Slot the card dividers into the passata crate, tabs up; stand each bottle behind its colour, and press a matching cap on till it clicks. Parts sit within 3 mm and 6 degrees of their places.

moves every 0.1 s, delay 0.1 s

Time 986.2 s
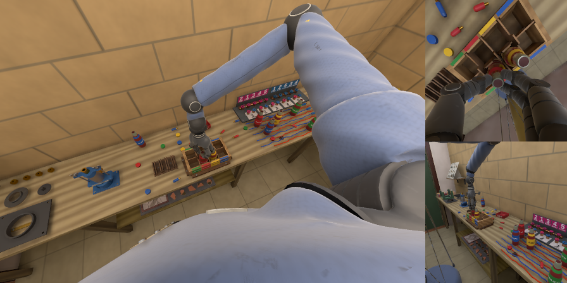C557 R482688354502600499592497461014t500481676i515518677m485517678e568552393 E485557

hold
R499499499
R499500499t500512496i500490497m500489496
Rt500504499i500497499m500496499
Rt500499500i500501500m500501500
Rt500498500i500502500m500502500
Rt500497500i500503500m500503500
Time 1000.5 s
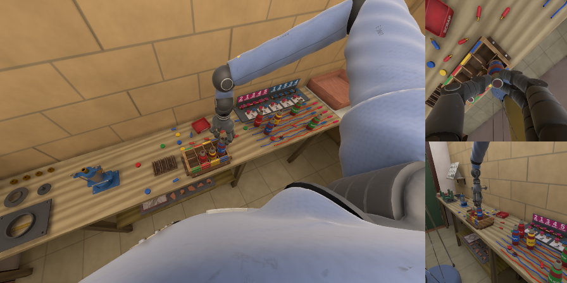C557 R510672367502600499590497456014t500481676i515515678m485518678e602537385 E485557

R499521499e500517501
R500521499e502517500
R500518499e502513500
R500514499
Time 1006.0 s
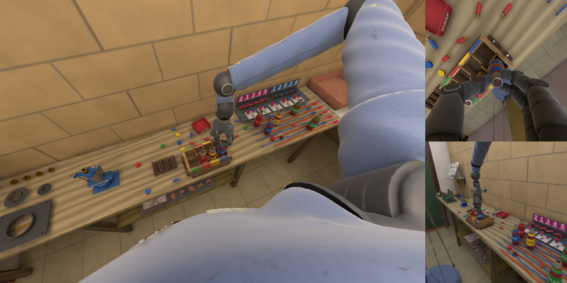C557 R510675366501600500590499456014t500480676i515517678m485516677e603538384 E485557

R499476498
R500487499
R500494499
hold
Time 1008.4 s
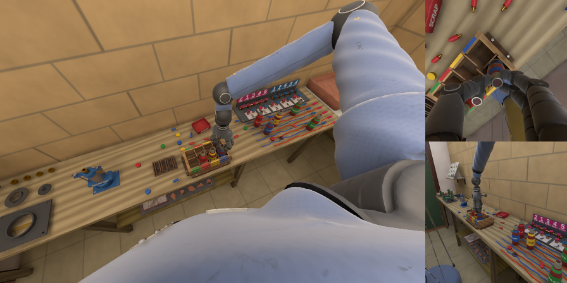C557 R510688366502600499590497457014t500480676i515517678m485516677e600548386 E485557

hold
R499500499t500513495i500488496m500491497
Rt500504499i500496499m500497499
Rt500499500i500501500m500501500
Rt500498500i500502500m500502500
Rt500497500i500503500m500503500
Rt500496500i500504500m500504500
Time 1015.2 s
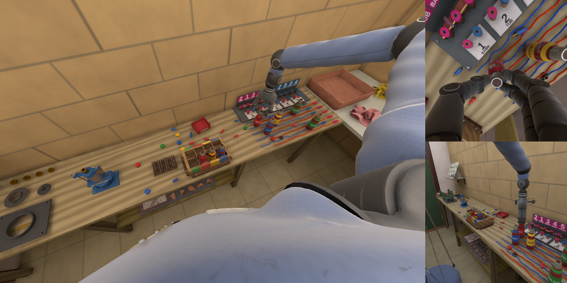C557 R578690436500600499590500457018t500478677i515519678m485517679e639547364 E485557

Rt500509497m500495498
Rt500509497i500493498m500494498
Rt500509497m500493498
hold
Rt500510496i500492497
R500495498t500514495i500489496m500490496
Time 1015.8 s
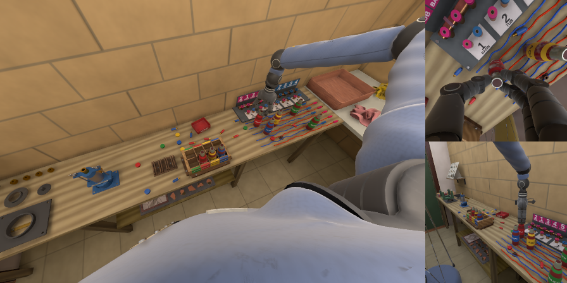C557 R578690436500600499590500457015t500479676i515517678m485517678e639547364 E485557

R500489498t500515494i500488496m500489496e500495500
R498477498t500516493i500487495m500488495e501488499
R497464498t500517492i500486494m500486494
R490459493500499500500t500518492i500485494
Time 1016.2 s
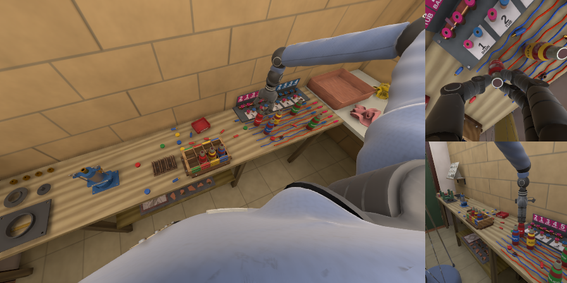C557 R578686436500600500590500457014t500480676i515517678m485517678e639544363 E485557

R478465485m500485494
R466475478500499499500
R457484473500499499500
R452489469499498500500e484497512
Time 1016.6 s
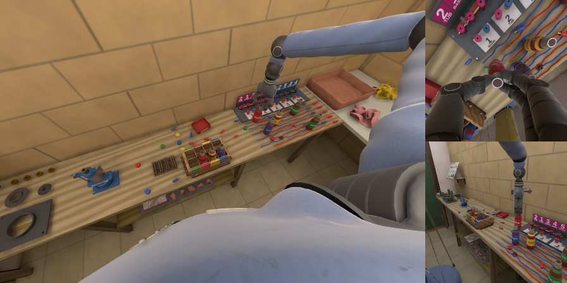C557 R570673431500600500591500458014t500481676i515517678m485516678e641539362 E485557

R451490469499498500500e481495514
R452491468499498500500e481496514
R452490468499498500500e481498514
R452490467499498500500e478499515
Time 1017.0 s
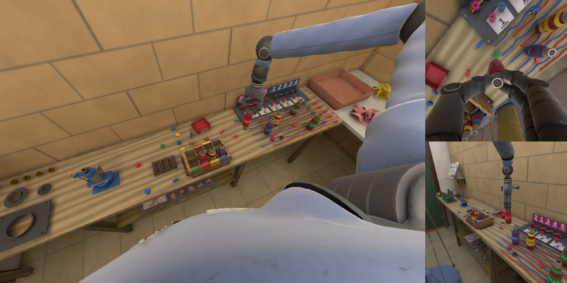C557 R553670419501600500592499460014t500481676i515517678m485516678e634537367 E485557

R452490468500498500500e473498517
R451490469500498500500e473497517
R451490469499498500500e469498518
R452491468499497500500e466499518
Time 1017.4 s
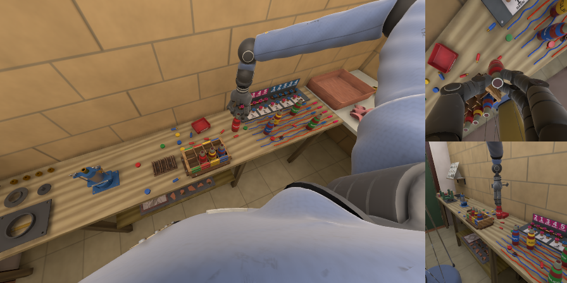C557 R530666404502600500593499463014t500481676i515517678m485516678e623535374 E485557

R452490468e466497517
R452490468499498500500e464498517
R452490468499498500500e460498517
R452490468500498500500e458498516
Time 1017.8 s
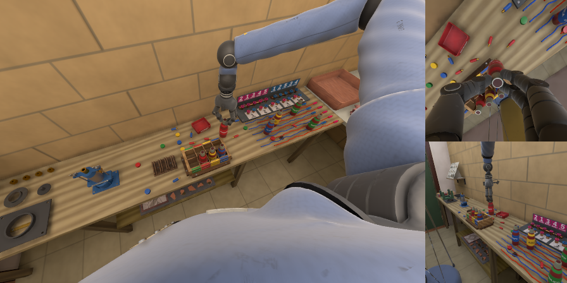C557 R511662391502600500594498466014t500481676i515517678m485516678e607533382 E485557

R451490468500498500500e457498515
R452490468e455499513
R453489469499498500500e454497511
R459496472e458502509
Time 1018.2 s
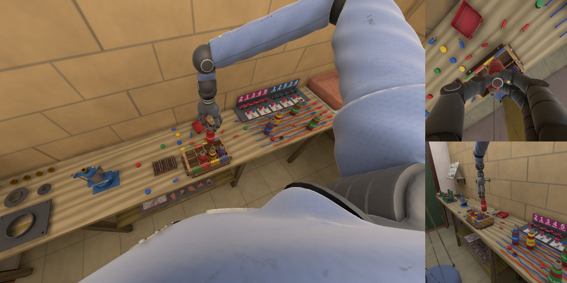C557 R491659378503600500595497468014t500481676i515517678m485516678e587531389 E485557

R467505479e468508508
R479511486e479512505
R491512493e491512502
R498509497e501509501
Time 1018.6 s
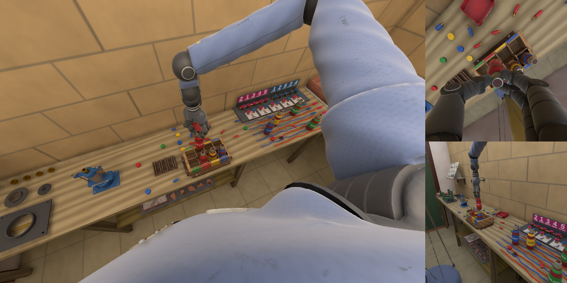C557 R477661369503600499595497470014t500481676i515517678m485516678e572534392 E485557

hold
hold
hold
hold
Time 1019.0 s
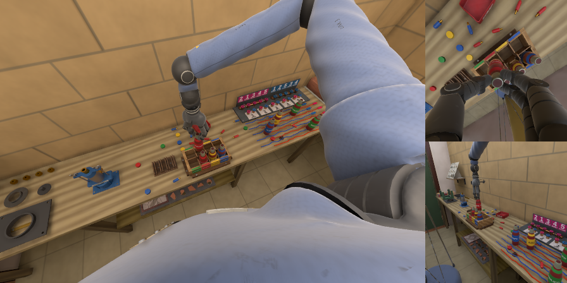C557 R476664368502600499595497470014t500481676i515517678m485516678e570535392 E485557

hold
hold
hold
R500502498
R500505499
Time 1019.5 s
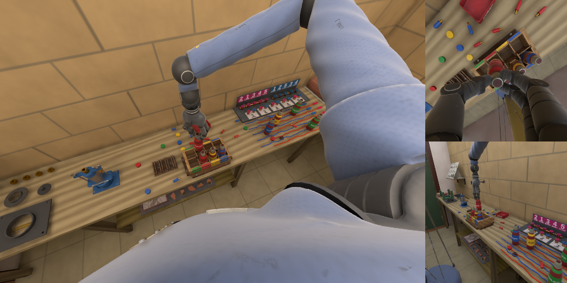C557 R477664368502600499595497470014t500481676i515517678m485516678e571535392 E485557

R500508499
R499511499
R499516498
R499519499
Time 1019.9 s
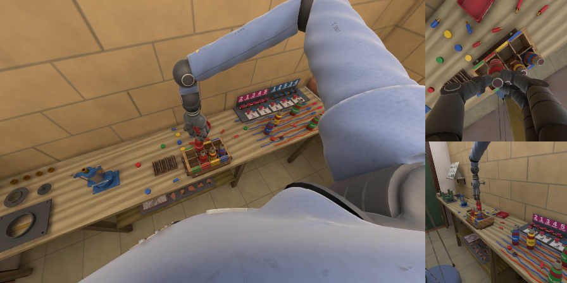C557 R477668368503600499595497470014t500481676i515517678m485516678e570538393 E485557

R500521499
R500521499
R499521499
R499521498e498515501
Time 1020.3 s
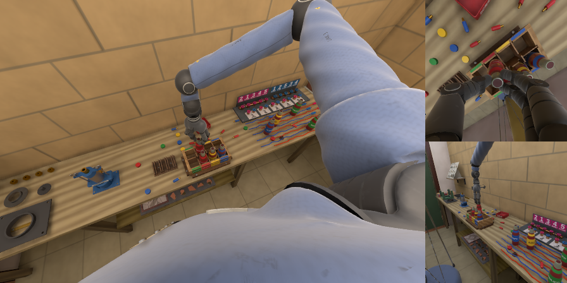C557 R477677368503600499595497470014t500481676i515517678m485516678e569545393 E485557

R499518498
R499514499
R500509499
R500505498
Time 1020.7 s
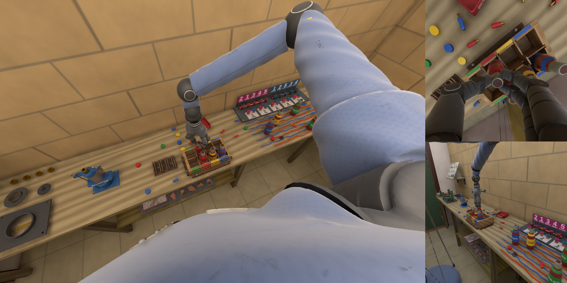C557 R477686368503600499595497470014t500481676i515517678m485516678e568551393 E485557

hold
R499499498
hold
R499499499
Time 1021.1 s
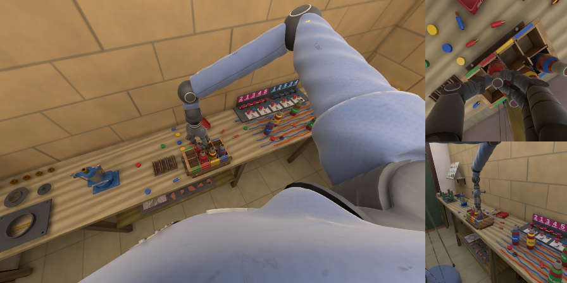C557 R477688368502600499595497470014t500481676i515517678m485516678e568552394 E485557

R499500499t500513495i500489496m500489496
Rt500504499i500496499m500496499
R500500499t500499500i500501500m500501500
Rt500498500i500502500m500502500
Rt500497500i500503500m500503500
Rt500496500i500504500m500504500
Rt500493500i500508500m500509500
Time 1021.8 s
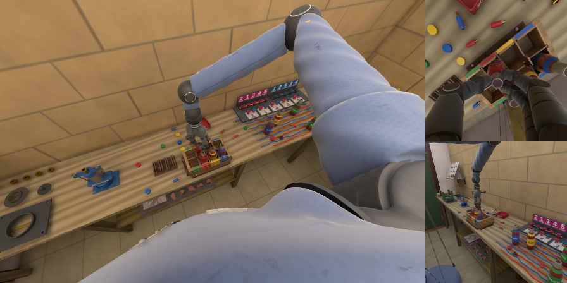C557 R477688368502600499595497470019t500478676i515519678m485519678e568553394 E485557

Rt500496500i500506500
Rm500505500
Rm500501500
hold
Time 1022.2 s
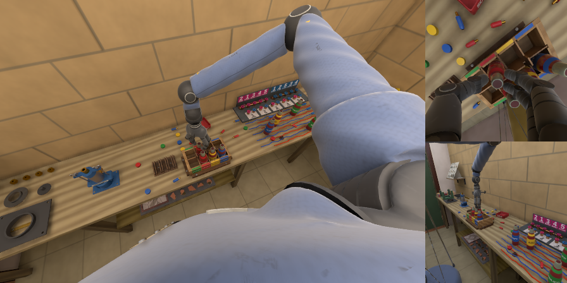C557 R477688368502600499595497470032t500473676i515526678m485527678e568553394 E485557

hold
R499493499t500498500i500502500m500502500
R499485499
R501473499
R505467500e510477498
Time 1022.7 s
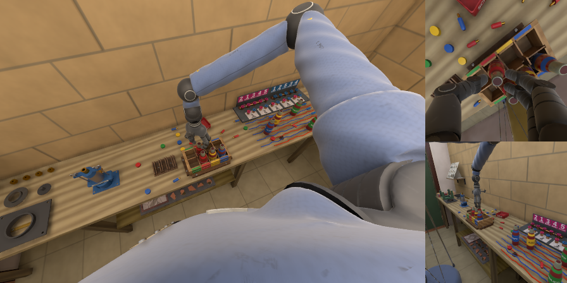C557 R477684368502600499595497470035t500471676i515528678m485528678e568551393 E485557

R517473505e522480496
R530485511e537487494
R542496517
R549503519500501500500
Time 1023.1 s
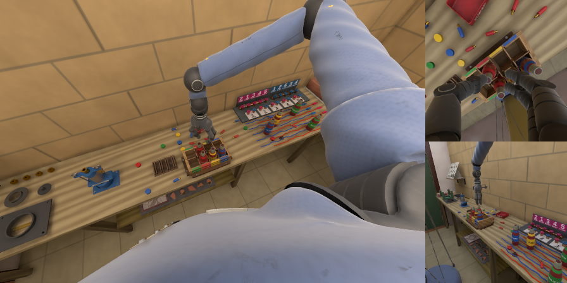C557 R486676372502600499595498470035t500471676i515528678m485529678e578544392 E485557

R552504519
R551500520501501500500e554496482
R551499520
R550498520500501500500
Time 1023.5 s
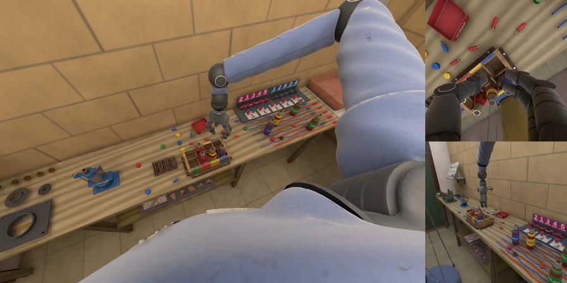C557 R508677381502600499595498469035t500471676i515528678m485529678e600542386 E485557

R551498520500501500500
R552500520e547500475
R552500520501501500500e544498474
R552500520e540498474
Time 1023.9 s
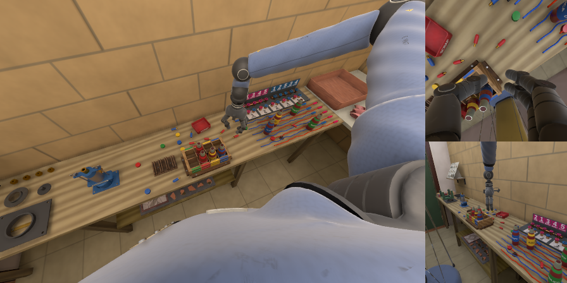C557 R530677391501600499595499468035t500471676i515528678m485529678e621541376 E485557

R552500520500501500500
R551499520500501500500
R551500520
R552500520501501499500e528502476
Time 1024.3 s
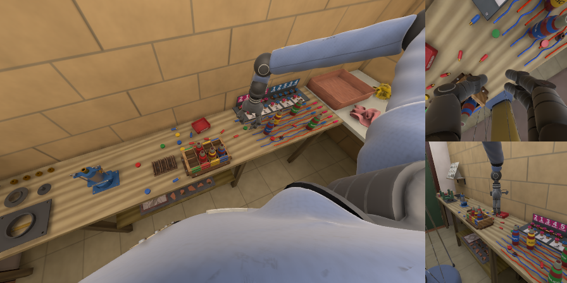C557 R552677400500600499594499466035t500471676i515528678m485529678e638541365 E485557

R552500519501501499500e525501477
R551499520501501500500e525504476
R550499520501501500500e527513474
R550499519e521515478
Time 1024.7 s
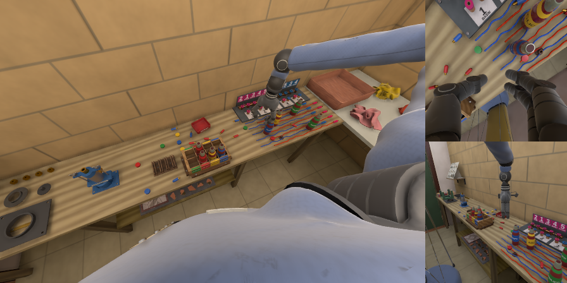C557 R574677410500600499594500465035t500471676i515528678m485529678e650541354 E485557

R544499516500501499500e515509484
R534499513e509503490
R522499509e506499494
R513499505
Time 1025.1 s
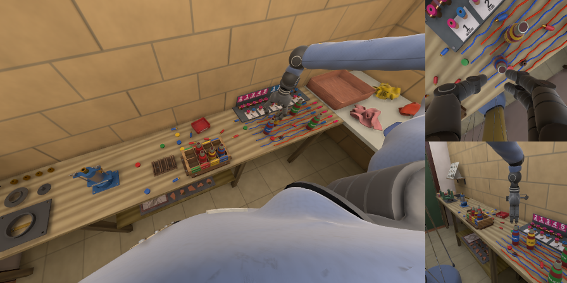C557 R590678417500600499593500464035t500471676i515528678m485529678e657545346 E485557

R506498501
R501498499
hold
hold
hold
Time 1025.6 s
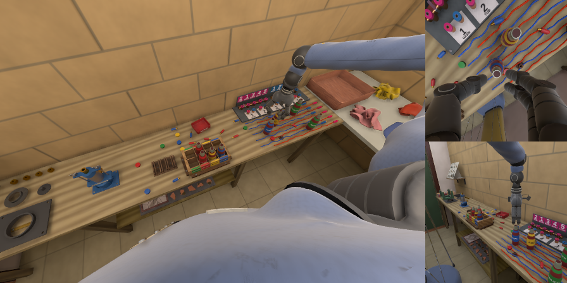C557 R594678418500600499593499464035t500471676i515528678m485529678e659545345 E485557

R499502499
R499507499
R499514499
R499517499
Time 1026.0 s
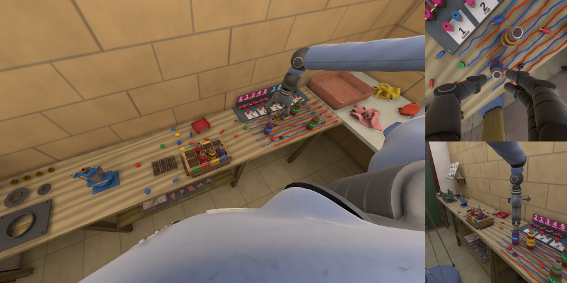C557 R594681418501600499593499464035t500471676i515528678m485529678e658545346 E485557

R499517498
R499514498
R499510498
R500507498
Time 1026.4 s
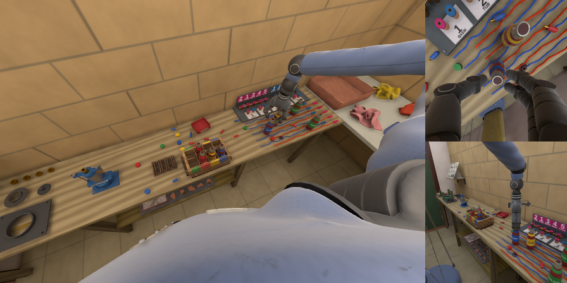C557 R594688418501600499593499464035t500471676i515528678m485529678e656548347 E485557

R499503499
hold
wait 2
Rt500504500i500495500m500495500
hold
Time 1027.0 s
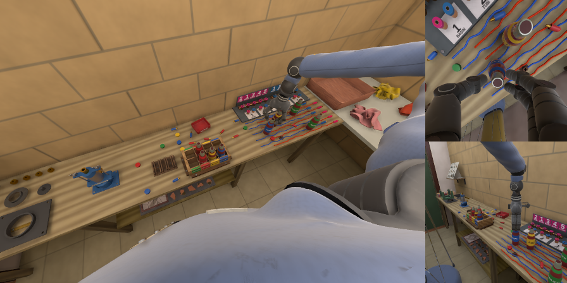C557 R594690418501600499593499464035t500471676i515528678m485529678e656549348 E485557

Rt500504500i500495500m500495500
Rt500504500i500495500m500495500
Rt500504500i500495500m500495500
Rt500504500i500495500m500495500
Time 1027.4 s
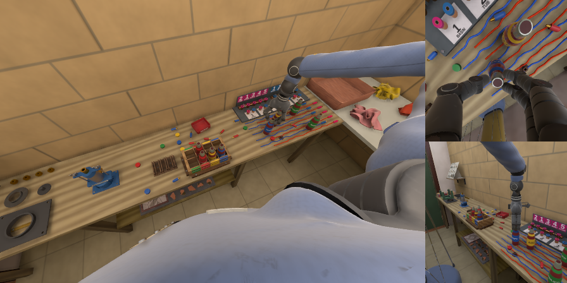C557 R594690418501600499593499464024t500476676i515522678m485522678e656549348 E485557

Rt500504501i500495500m500495500
Rt500504501i500500499m500495500
Rt500499500i500501500m500495500
Rt500504498i500495498m500497498
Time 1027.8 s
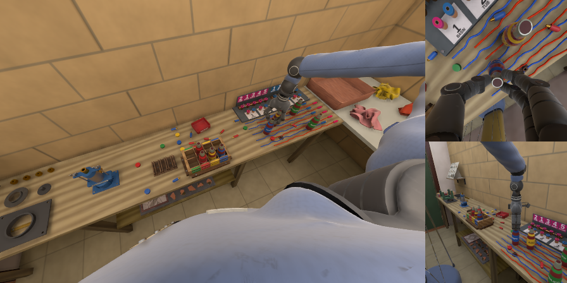C557 R594690418501600499593499464017t500479677i515520678m485518679e656549348 E485557

Rt500508496i500490497m500494497
Rt500507497i500494498m500497498
Rt500508497i500494498m500495498
Rt500509497i500494498m500494498
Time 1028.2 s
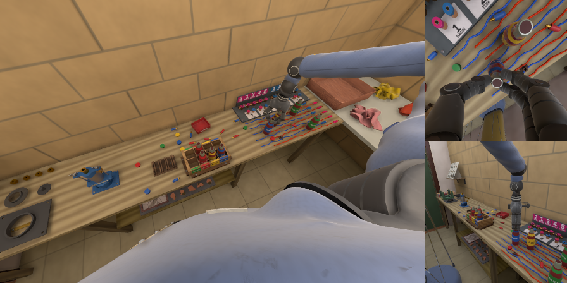C557 R594690418501600499593499464015t500480676i515518678m485517678e656549348 E485557

Ri500493498
hold
Rt500509497m500493498
R500495499t500513495i500490497m500491497
R500489499
R498477498t500514494i500488496m500490496
R497464498t500516493i500487495m500488495e505488494
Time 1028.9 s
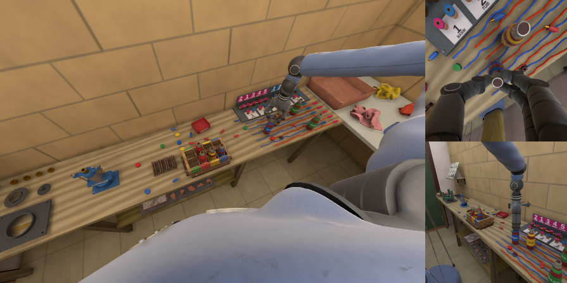C557 R594688418501600499593499464015t500480676i515518678m485517678e657549347 E485557

R490460494t500518492i500485494m500486494e503486496
R477464489e499489501
R462473484e492492509
R452482481m500487495e486495516
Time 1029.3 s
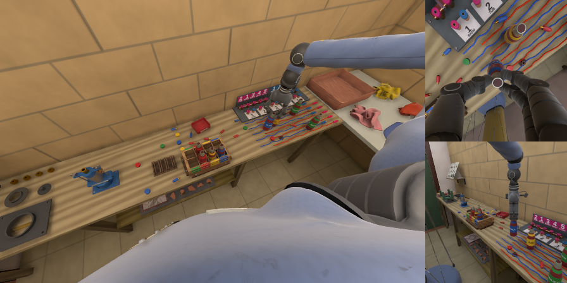C557 R589675416500600500593500464014t500481676i515517678m485516677e658544345 E485557

R447487479e481497520
R447488478e478495522
R448488478
R448487478500500500500
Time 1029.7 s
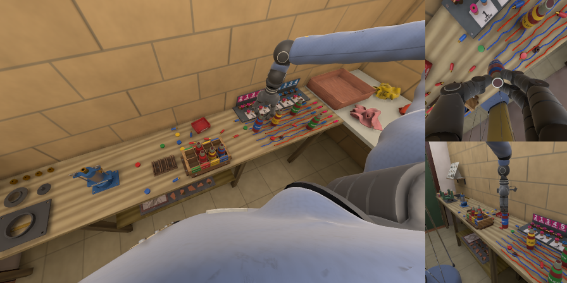C557 R566668407501600500593499464014t500481676i515517678m485516677e651541353 E485557

R447489476
R447488477499500500500e468495526
R447488478e466493526
R447487478e465494525
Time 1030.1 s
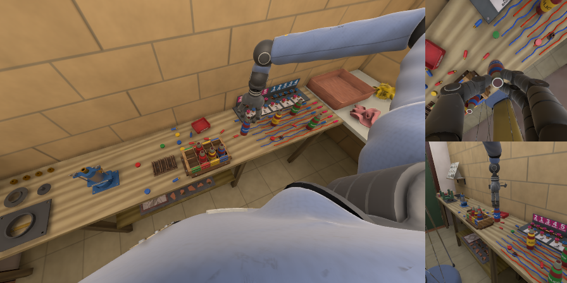C557 R544664397502600500593498464014t500481676i515517678m485516677e639538363 E485557

R447488478e462496525
R447488477e461496524
R448488478500500500500e460496523
R449488478e457493522
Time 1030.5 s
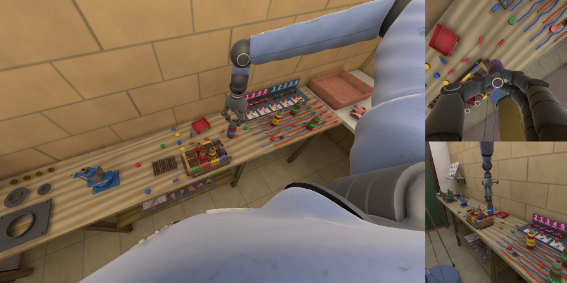C557 R522660388502600500593498464014t500481676i515517678m485516677e622535375 E485557

R454494481499499500500e454485520
R464503484e463488515
R477510489e478501509
R490511495e492509504
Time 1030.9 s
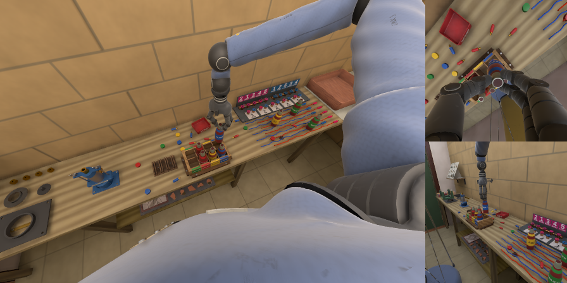C557 R506660381503600499594497465014t500481676i515517678m485516677e603530384 E485557

R498508498e500508501
hold
hold
hold
